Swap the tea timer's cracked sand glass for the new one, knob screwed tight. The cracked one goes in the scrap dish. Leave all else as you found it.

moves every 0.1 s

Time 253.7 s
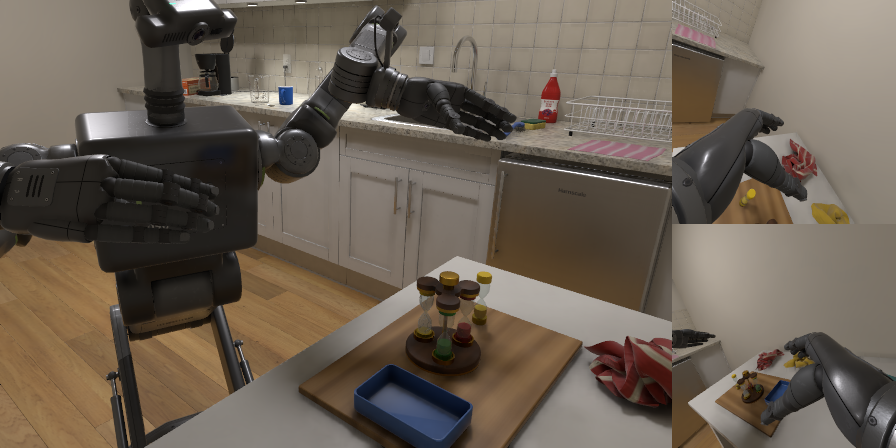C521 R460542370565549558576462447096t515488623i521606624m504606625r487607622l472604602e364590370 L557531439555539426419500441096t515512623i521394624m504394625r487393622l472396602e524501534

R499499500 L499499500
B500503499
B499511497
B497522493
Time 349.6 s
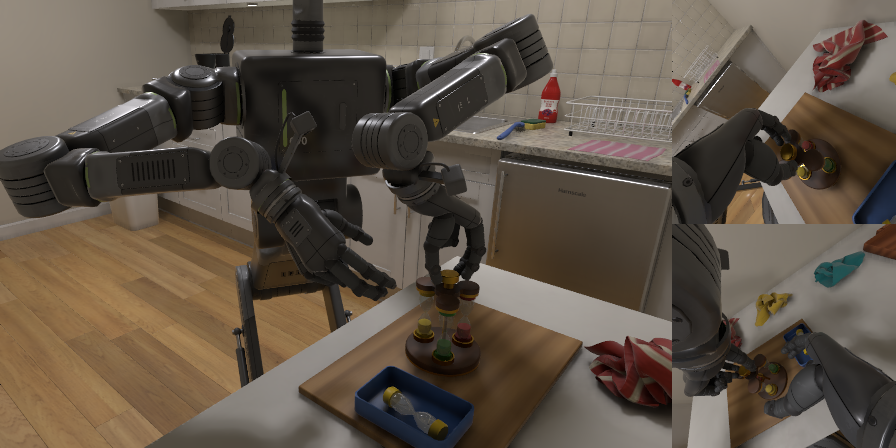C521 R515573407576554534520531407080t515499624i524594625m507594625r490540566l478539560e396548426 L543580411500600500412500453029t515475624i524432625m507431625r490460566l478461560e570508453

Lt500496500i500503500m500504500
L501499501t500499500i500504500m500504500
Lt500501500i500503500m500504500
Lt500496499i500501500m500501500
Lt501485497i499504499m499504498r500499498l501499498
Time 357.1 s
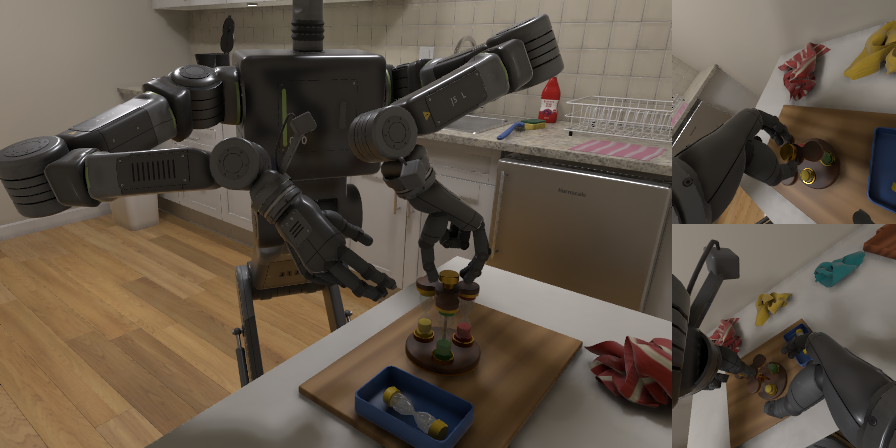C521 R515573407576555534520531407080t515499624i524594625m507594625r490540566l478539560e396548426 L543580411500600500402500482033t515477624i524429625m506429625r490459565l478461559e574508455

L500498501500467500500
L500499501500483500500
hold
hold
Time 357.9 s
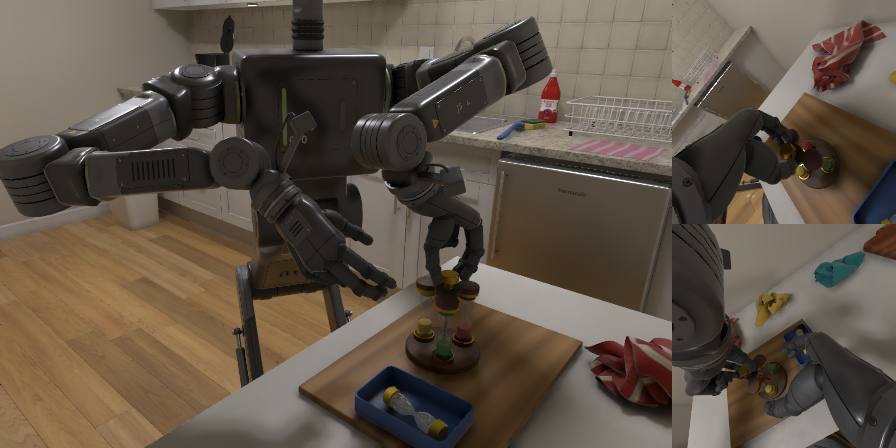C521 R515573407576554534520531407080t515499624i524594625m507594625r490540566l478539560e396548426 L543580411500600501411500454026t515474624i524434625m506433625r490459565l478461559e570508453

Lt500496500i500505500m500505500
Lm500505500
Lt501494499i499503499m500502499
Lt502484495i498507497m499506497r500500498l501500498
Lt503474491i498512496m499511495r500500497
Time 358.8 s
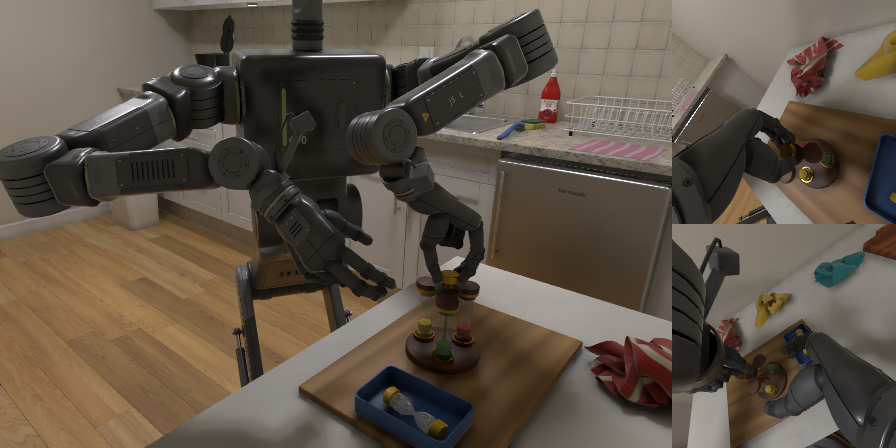C521 R515573407576554534520531407080t515499624i524594625m507594625r490540566l478539560e396548426 L542580411500600500401500490019t516470624i524437625m506437624r490460561l479461555e572506455

L502502502500559501500t501476491i498513496m500511496r500500497l500499498e526483517
L502502502500562500500t501477492i498512496m500510496l500499498
L502502502500562500500t501478493i498511497m500509497r500499498l500499498
R501500501 L502502502500562500500t500479493i498510497r500499498l500499498e543495530
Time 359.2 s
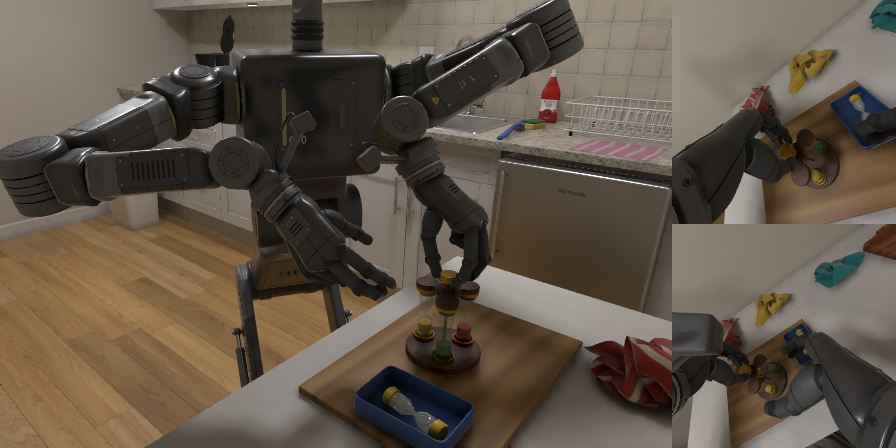C521 R515573407576554534520531407080t515499624i524594625m507594625r490540566l478539560e396548426 L542580411500600500428500569019t516471624i524437625m506437625r490459558l478459553e585500464

L502502502500561500500t500480493m500508497
L502502502500561500500t500481494r499499499l500499499e544504536
L503502502500555501500i498509497m500507497
L503502502500548501500t500482494r500499499e525504526
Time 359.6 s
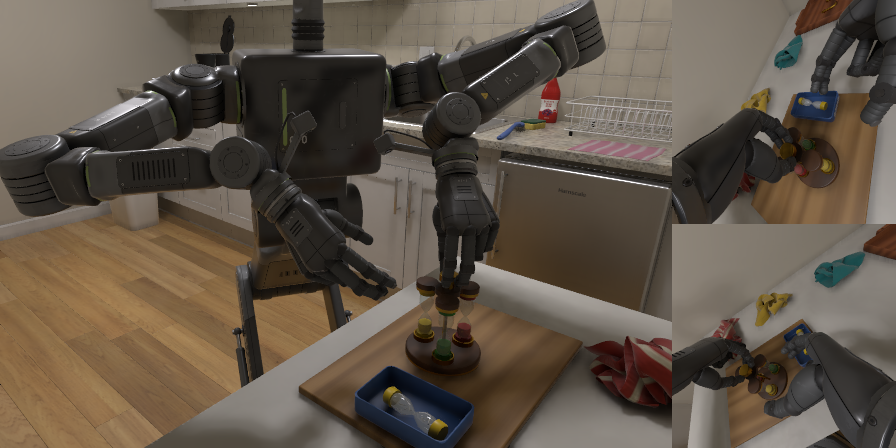C521 R515573407576554534520531407080t515499624i524594625m507594625r490540566l478539560e396548426 L542580412500600501502500600019t516471624i524437625m506436625r490458556l478458551e601500478

L503503502500542500500r500499499e514495519
L503502502500537500500t499482494i498511497m500508497
L503502501500532501500t499479493i498512496m500510496
L502502501500529501500t500478492i498513496m500511496e509514504
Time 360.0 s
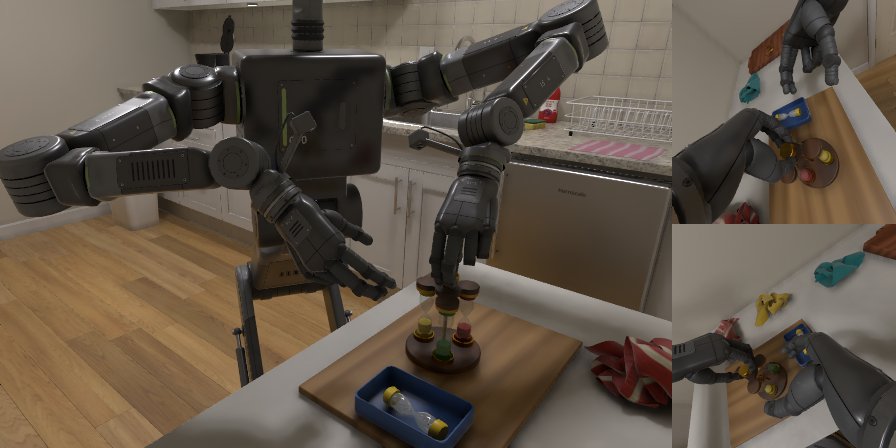C521 R515573407576554534520531407080t515499624i524594625m507594625r490540566l478539560e396548426 L542580412500600500546500589019t515470624i524436625m506436625r490457556l478458551e605499483

L502502501500528500500e515532503
L502502501500530500500e517548501
L502502501500535501500e512556497
L502502501500539501500e504555492
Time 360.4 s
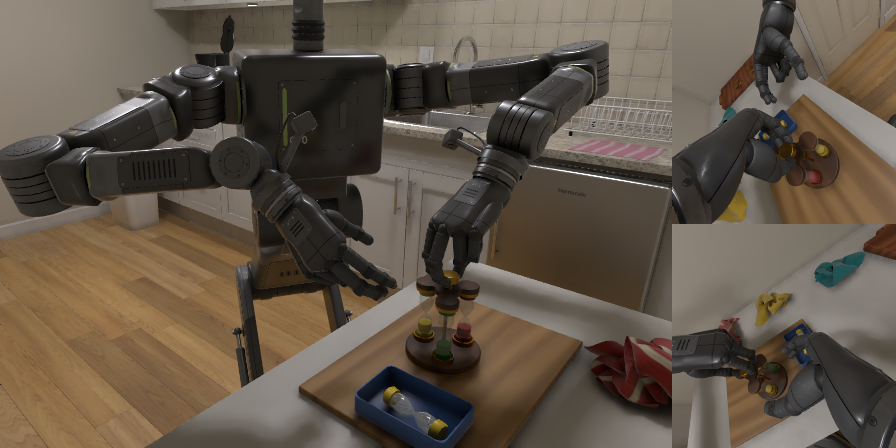C521 R515573407576555534520531407080t515499624i524594625m507594625r490540566l478539560e396548426 L543580412500600500579500561019t515470624i524437625m507436625r490457556l478458551e610515484

L503502501501542500500t500479493m499510496
L502502500501549500500
L502502500500556500500t500481493i498512496
L502502500500559501500
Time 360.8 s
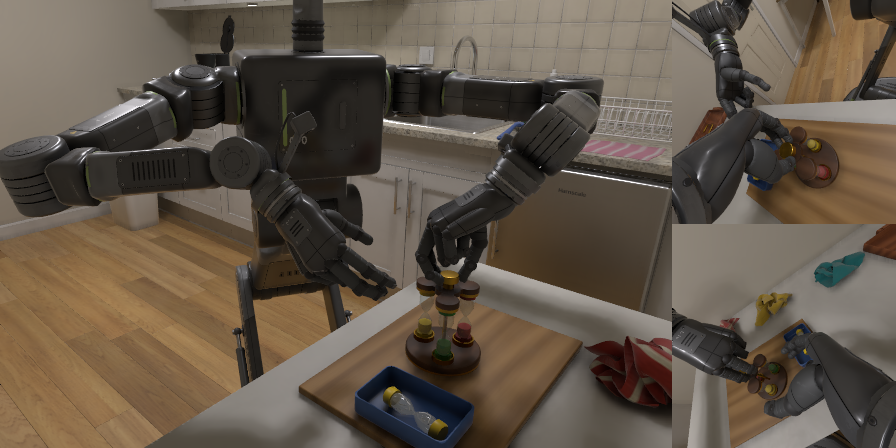C521 R515573407576555534520531407080t515499624i524594625m507594625r490540566l478539560e396548426 L543580411500600500599500487019t515470623i525436625m506436625r490457556l478458551e604528474

L501502500500561500500e456506461
L501502500500562500500
L501502500500562500500e449497465
L500502500500561500500t501480493i497512496m500511496e452488472
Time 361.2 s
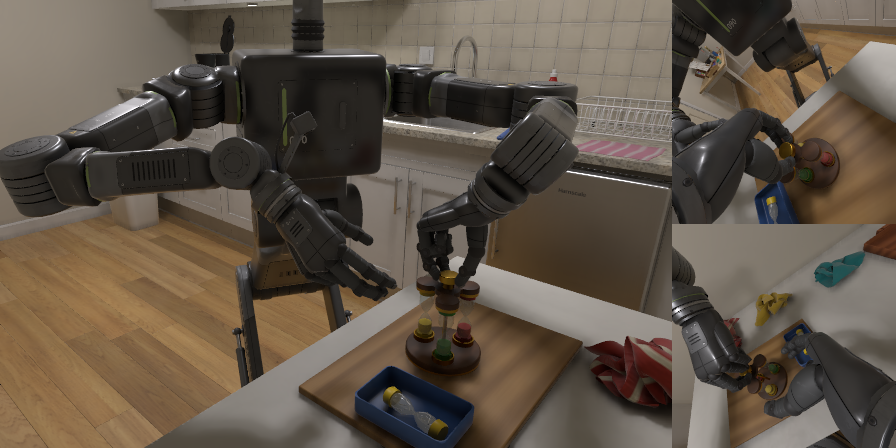C521 R515573407576555534520531407080t515499624i524594625m507594625r490540566l478539560e396548426 L543580411499600500554500416019t514470623i525437625m506436625r490457556l478458551e587530459

L500501501500559499500e457484478
L500501501500548499500t501478493e468483486
L500501501500535499500
L501501501500519500500
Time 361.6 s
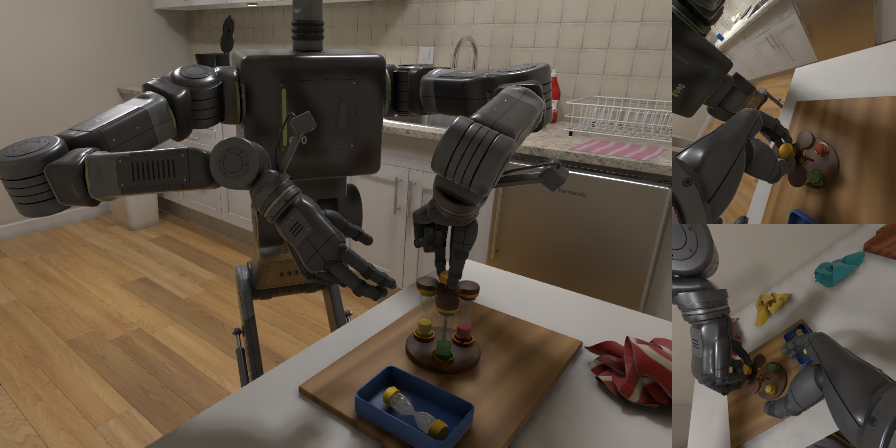C521 R515573407576554534520531407080t515499624i524594625m507594625r490540566l478539560e396548426 L543580411500600500495500400019t514470624i524437625m506436625r490457556l478458551e574523452

hold
hold
Lt501480494m500510497
Lt501490498i499505499m500505499
L500500501500498500500t500500499i500499500m500500499
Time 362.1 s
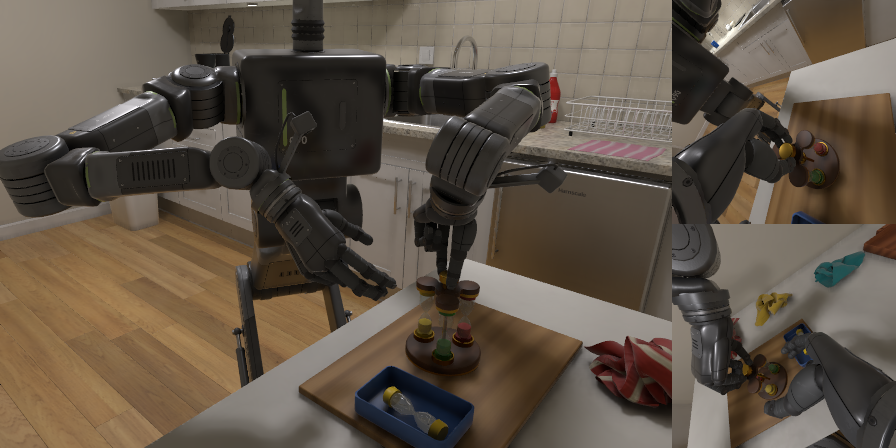C521 R515573407576554534520531407080t515499624i524594625m507594625r490540566l478539560e396548426 L543580411500600500493500400019t514471624i524437625m506436625r490457556l478458551e573523452

L501500501500488500500t500501500m500499500e503499501
L501499501500475500500t500501500i500499500m500498500
L501499501500459500500t500502500i500498500m500498500
L501499501500446500500t500503500i500497500m500497500e534504516
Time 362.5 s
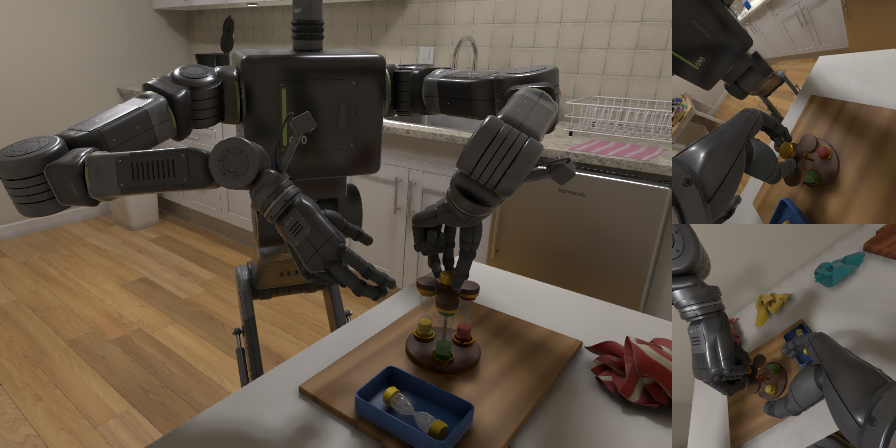C521 R515573406576554534520531407080t515499624i524594625m507594625r490540566l478539560e396548426 L543581411500600500536500407025t514473624i524434625m506433625r490457556l478458551e578524454

L502499502500440500500t501504500i499495500m500496500r500502503l500500502
L502498502500439500500m500497500r500502506l501502505e548498530
L501498502500440500500i500498500r500502506l500501503
L501498502500439500500r500500502l501502505e545492538
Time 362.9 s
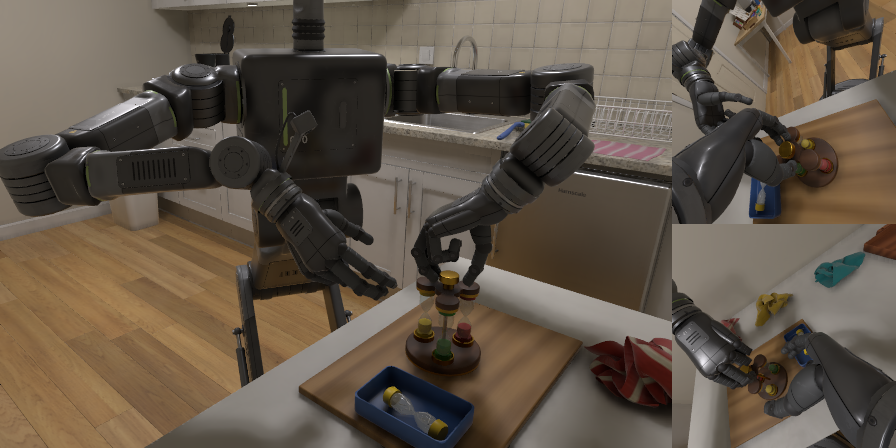C521 R515573407576554534520531407080t515499624i524594625m507594625r490540566l478539560e396548426 L543580411501600501591499458032t515476624i523429625m506429625r490460561l478460555e596523466

L500499502500440500500r500500502
L500499502499441500500r500500502e532482537
L499498502499448500500r500501503l500500502
Re501500500 L499498502499456501500r500500502e510470521
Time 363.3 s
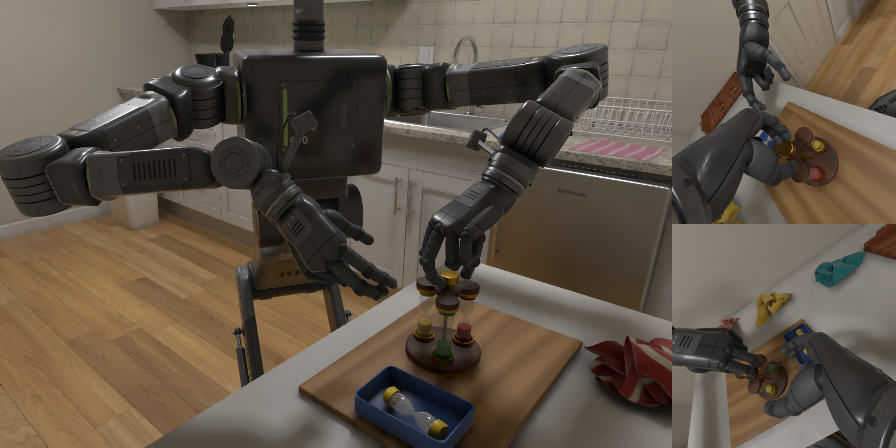C521 R515573407576555534520531407080t515499624i524594625m507594625r490540566l478539560e396548426 L543580412501600501590499544032t515477624i524430625m506429625r490460564l479461559e608516480

L499499501499460501500r500500502e499459513
L499499501500465500500
L499498501500470500500
L499498501500473500500e489474500
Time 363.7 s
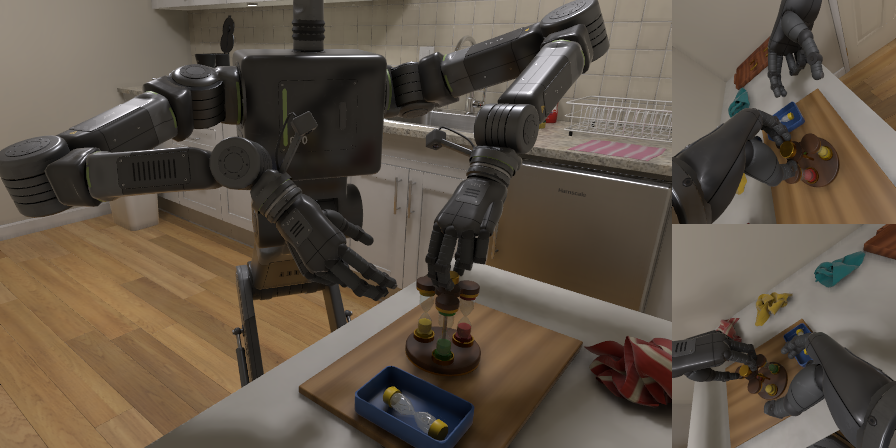C521 R515573407576555534520531407080t515499624i524594625m507594625r490540566l478539560e396548426 L543580412500600500559500580032t515477624i524430625m506429625r490460566l478461560e605500484

L499499502500473500500e497495499
L500500502501470500500e504514497
L500500500500464500500e507528493
L500499500499458500500e499525486
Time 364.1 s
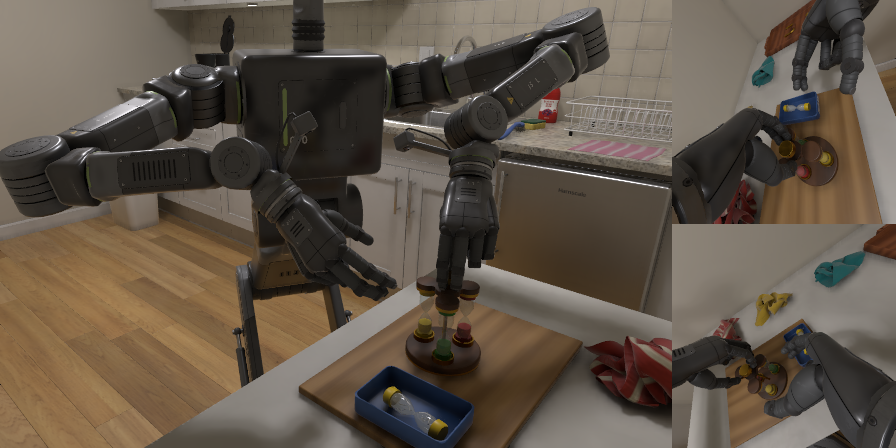C521 R515573407576555534520531407080t515499624i524594625m507594625r490540566l478539560e396548426 L543581412500600501517499599032t515477624i524430625m506429625r490460566l479461560e606503482

L500498500499451499500
L499498500500444499500e470499467
L498499500500440499500e458496461
L498499500500438499500
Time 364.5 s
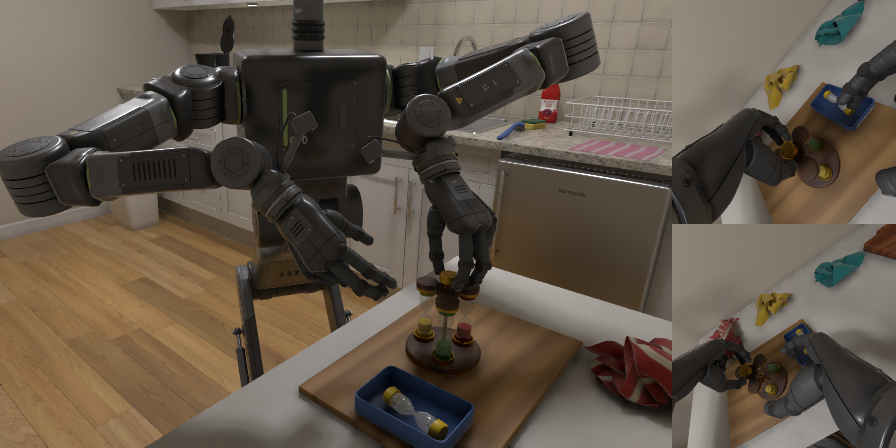C521 R515573407576555534520531407080t515499624i524594625m507594625r490540566l478539560e396548426 L543580412499600500442500581032t515477624i524430625m506429625r490460566l479461560e596505470

L498499501501439499500e452497466
L499500501501438500500e454500471
L500498501501438499500
L500499501501439499500e466514480
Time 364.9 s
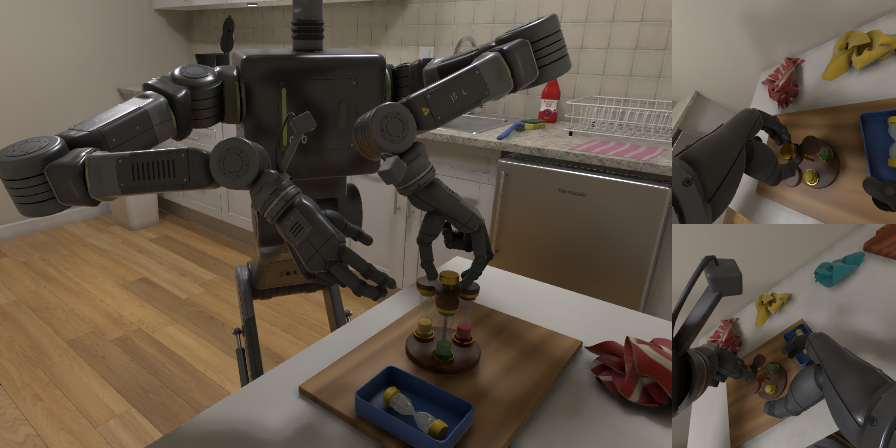C521 R515573407576555534520531407080t515499624i524594625m507594625r490540566l478539560e396548426 L543580411500600500400500506032t515477624i524430625m506429625r490460566l479461560e579507458

L499499501501446500500e469504486
L500500501500458500500e475495492
L500498501500473500500e483493496
L501499502500488500500
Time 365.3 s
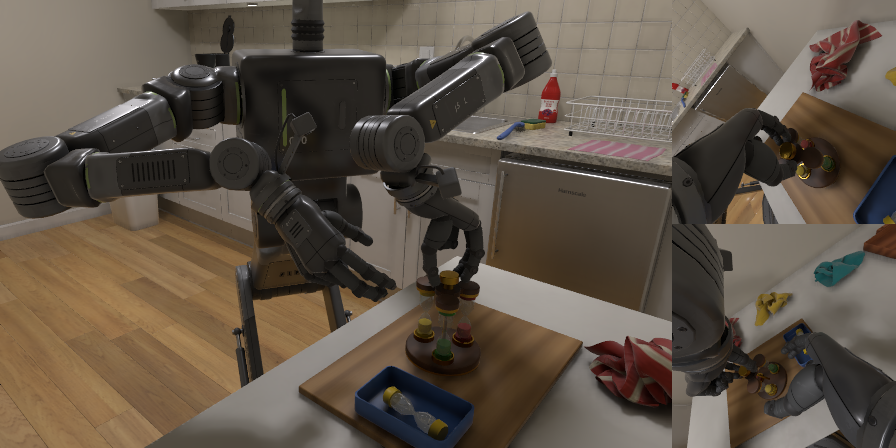C521 R515574407576554535520531407080t515499624i524594625m507594625r490540566l478539560e396549426 L542581411500600501410500456032t515477624i524430625m506429625r490460566l479461560e569507453

L501498501
L501500501500500500500
hold
Lt500499500i500503500m500502500
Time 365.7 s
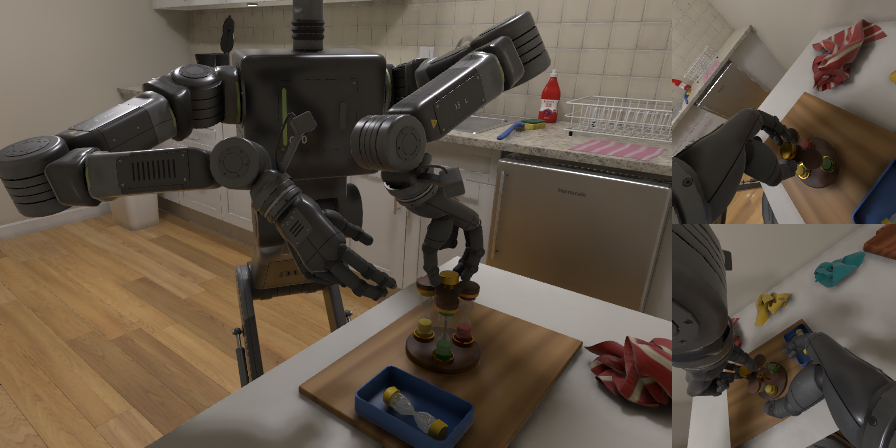C521 R515573407576555534520531407080t515499624i524594625m507594625r490540566l478539560e396548426 L542580411500600500412500453032t515477624i524430625m506429625r490460566l479461560e568507453

Lt500496500i500505500m500504500
Li500505500
Li500505500m500504500
Lt500497501i500501500m501504501
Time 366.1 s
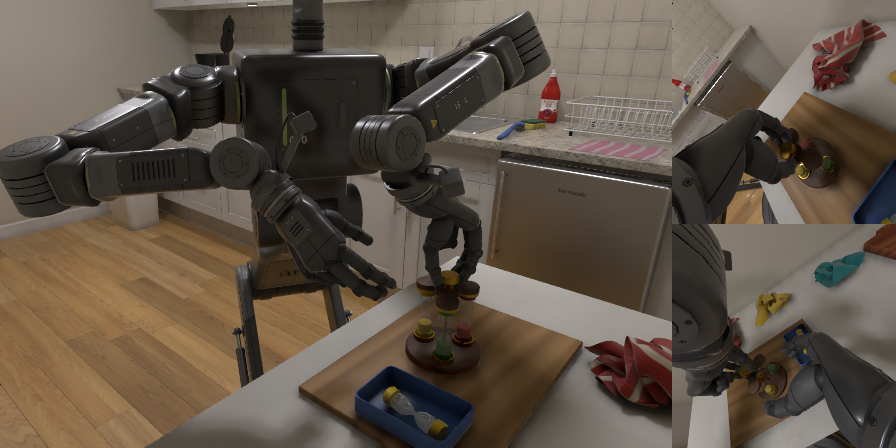C521 R515573407576554534520531407080t515499624i524594625m507594625r490540566l478539560e396548426 L542580411500600501411500454024t515473624i524435626m506434625r490460566l479461560e568507453

Lm501504501
Lt500501500i499502500m500501500
Lt501491497i499508498m499505497r500500499l500500499
L501500501500502500500t502483495i498511497m499509496r500500497l501500497
L500500501500512500500t501484495
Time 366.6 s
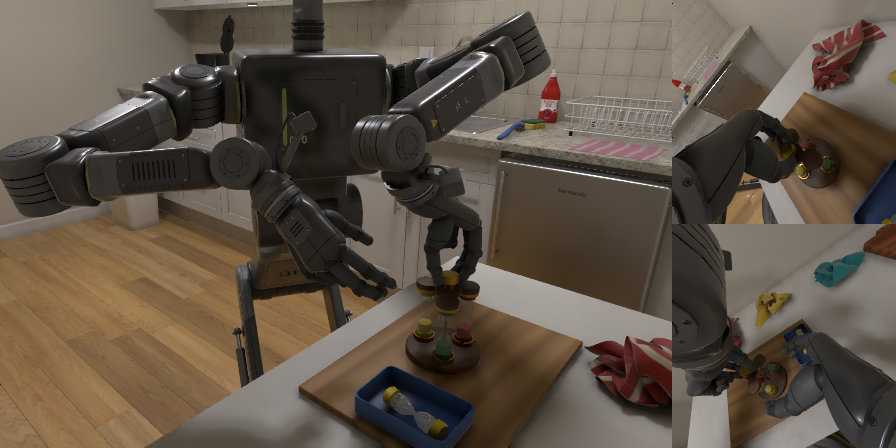C521 R515573407576554534520531407080t515499624i524594625m507594625r490540566l478539560e396548426 L542580411500600501411500454020t515471624i524436625m506436625r490460564l479461558e569507453

L500501502499525500500t501483495r500500497l501499497
L501502502499541501500i499510497r500500497e513486509
L501502502500554501500t501482494m500508496l500500498
L501502502500560500500t501480493i498512496m500509496r500500497l500500498e528484518
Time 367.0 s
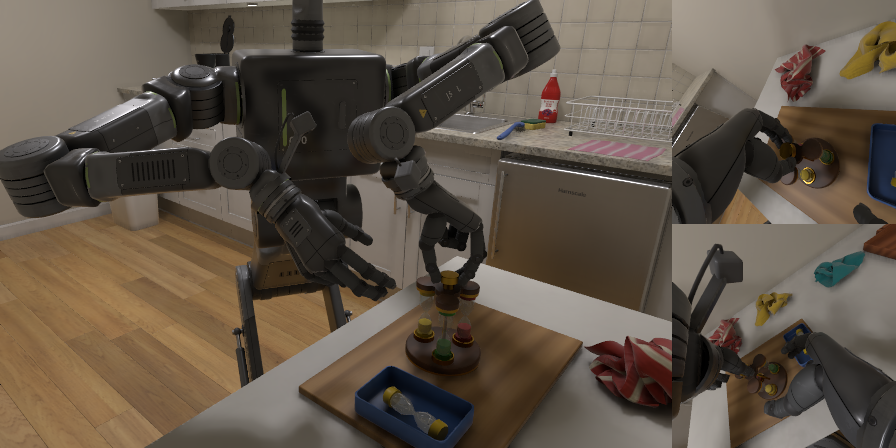C521 R515573407576554534520531407080t515499624i524594625m507594625r490540566l478539560e396549426 L542580411500600500400500506019t515471624i524436625m506436625r490460561l479460555e574501457

L501502502500562500500t502477492i498513496m500510496l500500498
L501502502500561500500r500499497l500499498e540491526
L501502502500562501500l500499498
L501502502500561501500l500499498e545501534
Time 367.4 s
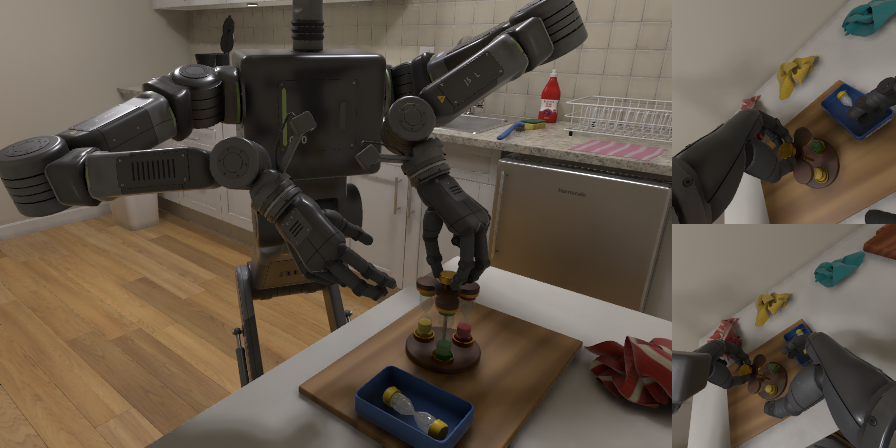C521 R515573407576554534520531407080t515499624i524594625m507594625r490540566l478539560e396548426 L542581411500600500433500574019t515470624i524437625m506436624r490460558l479459553e589498468

L502502502500560500500t502478492i498512496r500499499
L501502502500553500500e532505529
L501502502500545501500t501480493i498511496m500509496r499499499
L501502502500540501500e509492515
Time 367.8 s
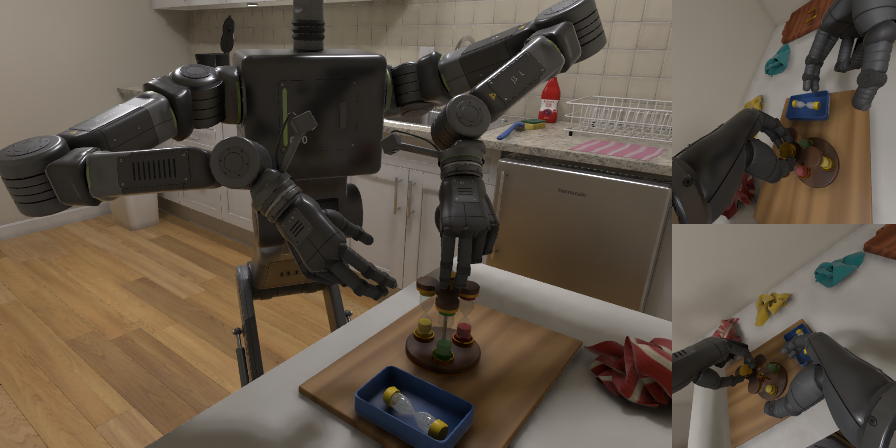C521 R515573407576555534520531407080t515499624i524594625m507594625r490540566l478539560e396548426 L542581412500600501514499599019t515470624i524436625m506436625r490458556l478459551e602499480

L501502502500535500500
L501502501500530500500t501480493i498512496r500498499e505502505
L501501501500528501500t501479492i498513496m500511496e515524505
L501501501500527501500t502478492e520540504
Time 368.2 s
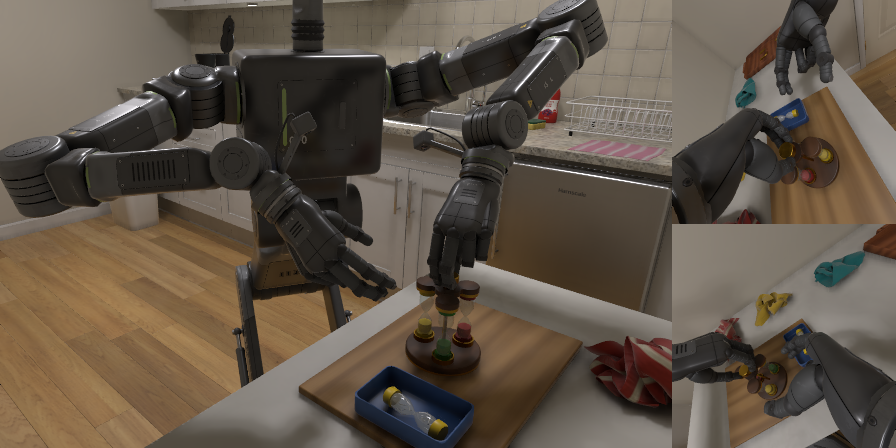C521 R515573407576554534520531407080t515499624i524594625m507594625r490540566l478539560e396549426 L543581412500600500556500583019t515470623i524436625m506436624r490457556l478459551e605500483

Re500499500 L501501501500529501500t502477492e519550501
L501501501500534500500e513555498
L501501501500537500500e505555493
L501501501501541500500t502479492m500510496e494551485
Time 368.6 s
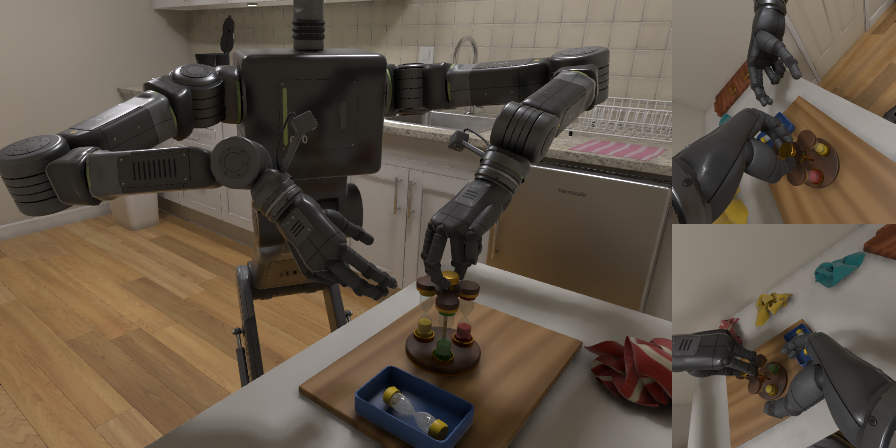C521 R515573407576555534520531407080t515499624i524594625m507594625r490540566l478539560e396548426 L543581411501600499587500549019t515470623i525436625m506436625r490457556l478459551e610520483

L501502501501550500500
L501502501501557501500t502480493i497512496
L501501501501560501500
L500501501500562501500e455501459
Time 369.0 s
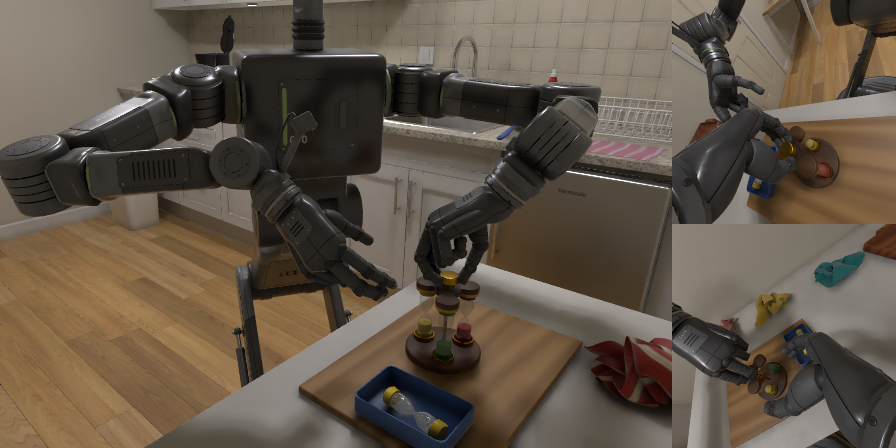C521 R515573407576555534520531407080t515499624i524594625m507594625r490540566l478539560e396548426 L543581411500600500597500475019t515470623i524436625m506436625r490457556l478459551e600532470

L500501501500562500500t502479493
L500501501500562500500e449493465
L500501501500562499500e451486472
L500501501500558499500e458482479
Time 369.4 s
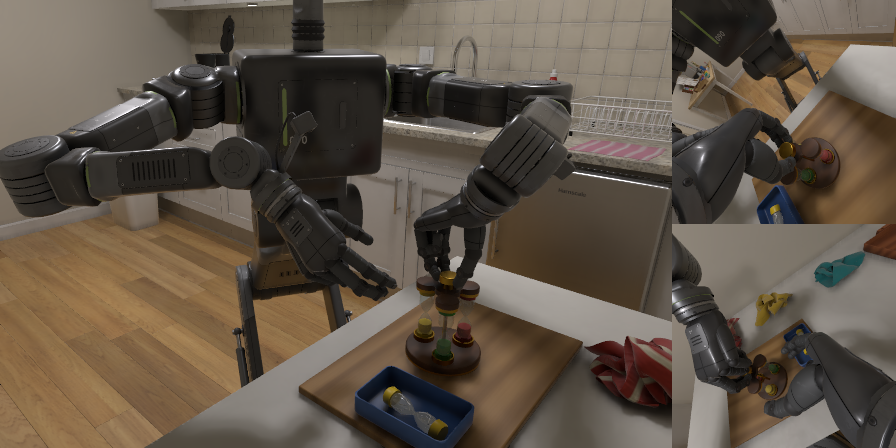C521 R515573407576555534520531407080t515499624i524594625m507594625r490540566l478539560e396548426 L543581411499600499551500414019t515470623i524436625m506436625r490457556l478459551e581528456

L500501501501547499500e469483488
L500501501501533500500
L501501501500517500500
hold
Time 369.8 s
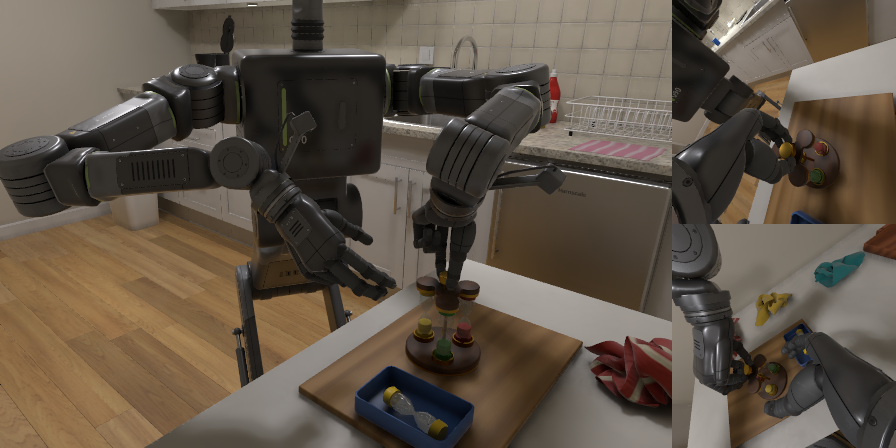C521 R515573407576554534520531407080t515499624i524594625m507594625r490540566l478539560e396548426 L543581411500600500493500400019t515470623i524436625m506436624r490457556l478459551e573523452

hold
L501500501t502480494i498511497m499509497
L501499501500498500500t501491498i499505499m500504499
L501499501500488500500t500501500i500499500m501500500e503499501
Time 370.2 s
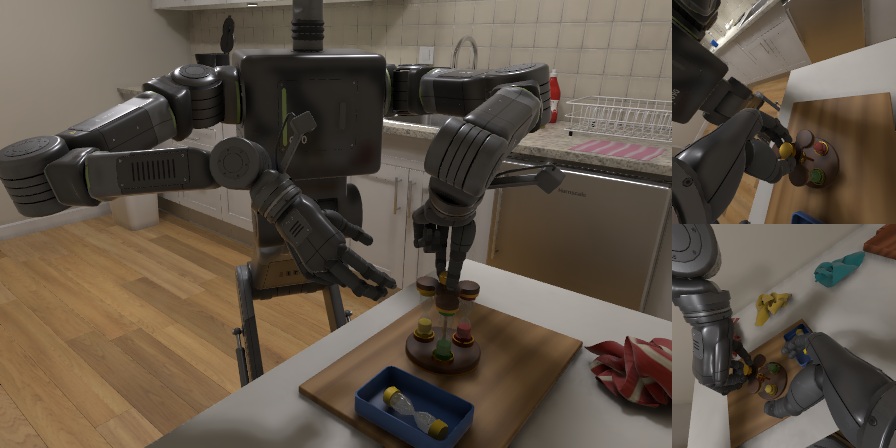C521 R515573407576554534520531407080t515499624i524594625m507594625r490540566l478539560e396548426 L543581411500600500495500400020t515471624i524436625m506436625r490457556l478459551e573523452

L501498501500475500500m501499500
L501498501500460500500t500502500i500499500m500499500
L501499501500449500500t500502500i500498500m500499500e531504514
L502499502500443500500t500504500i500496500m500497500
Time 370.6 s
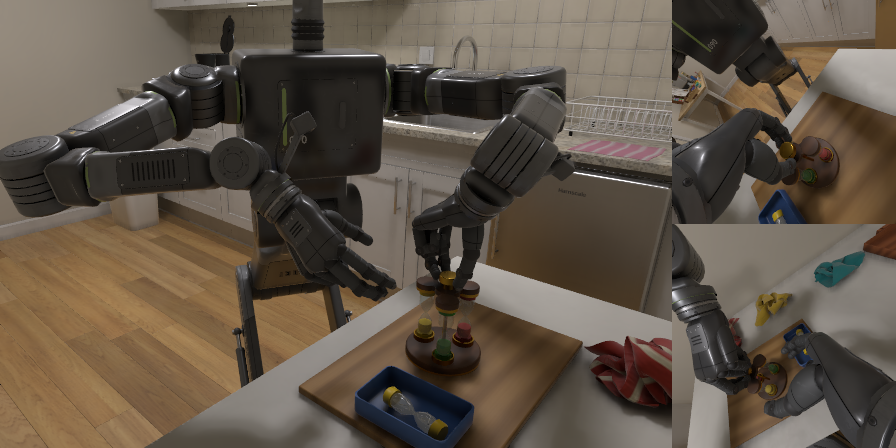C521 R515573407576554534520531407080t515499624i524594625m507594625r490540566l478539560e396548426 L543581411501600500552500415025t515473624i524433626m507433625r490457556l478459551e581524456

L501498502500441500500m500496499e546498528
L501498502500441501500
L501498502500441501500m500499500r500501502l501502502e544495535
L501499502500441500500r500502506l501502505
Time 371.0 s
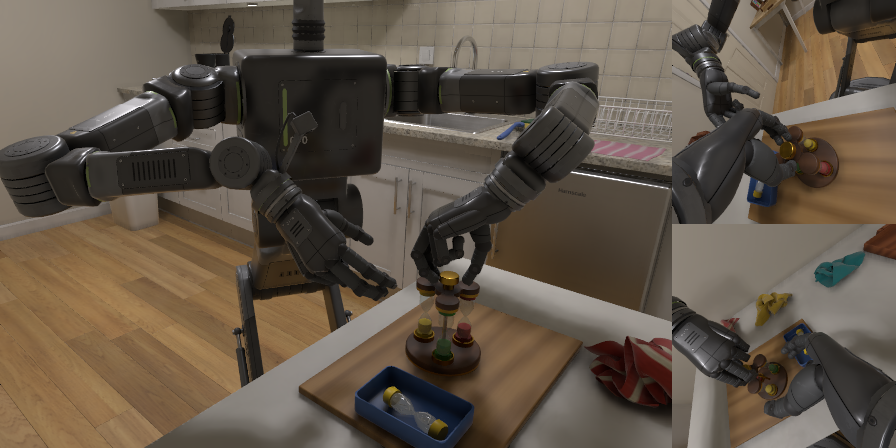C521 R515573407576555534520531407080t515499624i524594625m507594625r490540566l478539560e396548426 L543581411501600500596500473031t514476624i524430625m507430624r490457556l478459552e599523469

L500499502500443500500t501501501i499499500m500500501r500502504l500502505e532483536
L499499502499449501500r500503504
Re501501500 L499498502499455500500r500502504l500500502e513472523
L499499502500460500500l501500502
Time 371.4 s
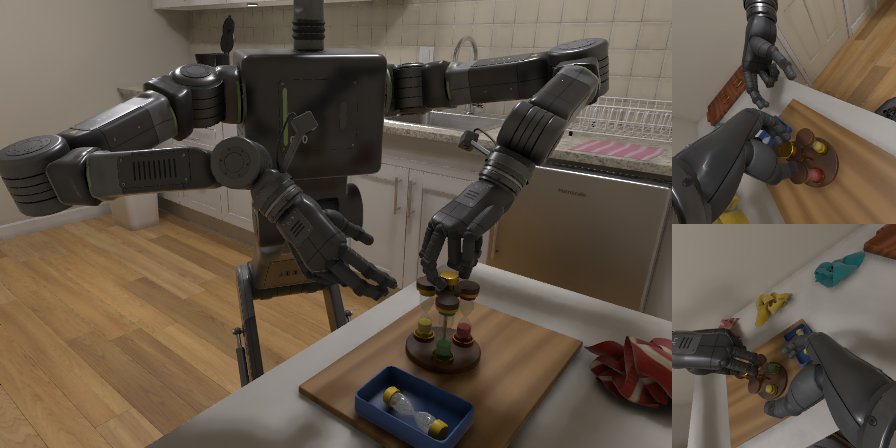C521 R515573407576555534520531407080t515499624i524594625m507594625r490540566l478539560e396548426 L543580412501600500586499552033t515477625i523429625m507430625r490461563l478461557e609515482

L499498501500467500500e495464507
L499499501500472501500r500500502l501500502e488459503
L500499501500474500500
L500499501500475500500r500499501l500500501e485471498
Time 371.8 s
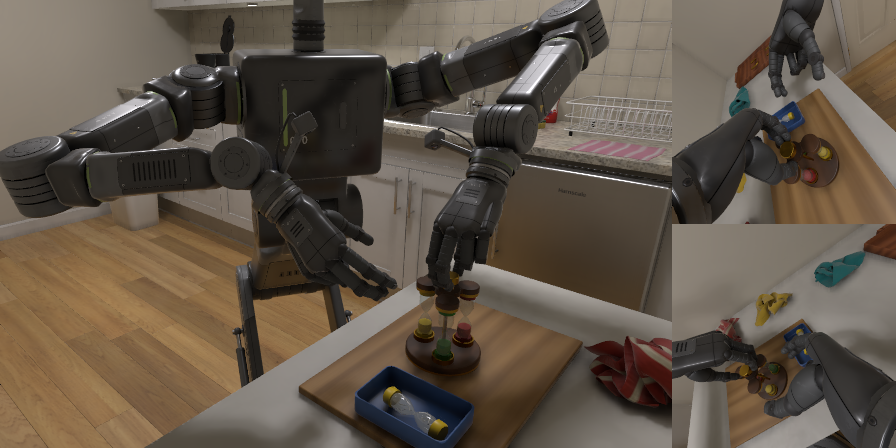C521 R515573407576555534520531407080t515499624i524594625m507594625r490540566l478539560e396549426 L543580412500600500558500581033t515477625i523429625m507430625r490461565l479461559e605498483

L499499502500474499500r500499501e494491498
L499500502500470500500e504513497
L500499500500467500500e506522494
L500498499500465500500
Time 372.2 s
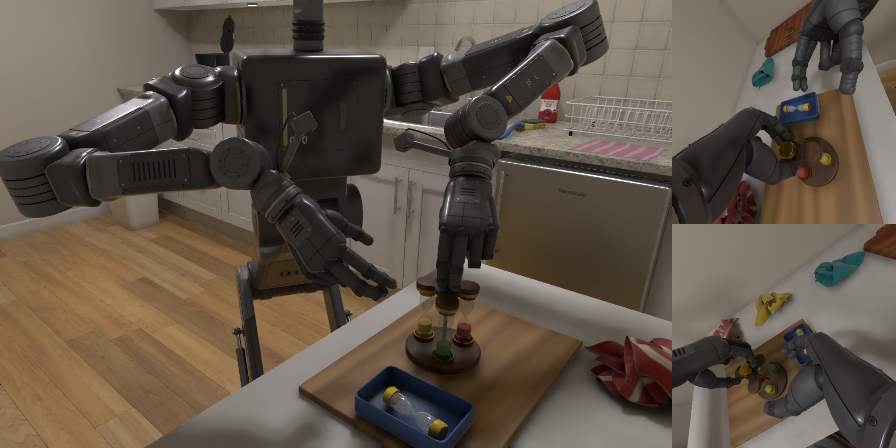C521 R515573407576555534520531407080t515499624i524594625m507594625r490540566l478539560e396549426 L543581412500600501525499597033t515477625i523429625m507430625r490460566l479461559e605500482

L499498500500457500500
L498499501500448499500e471495471
L498499501500442499500
L499499500500440499500e455496464
